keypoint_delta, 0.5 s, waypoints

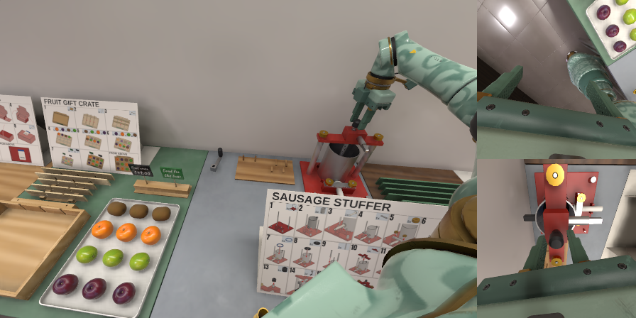R 394 349 541, 0 100 0, 11 0 -99, 36. L -512 284 -78, 0 100 1, 87 0 49, 110. Base. Camera 626, 0 69 72, 100 0 0

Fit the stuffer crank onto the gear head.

R481471494507500502514500503 L500500500 B500500500
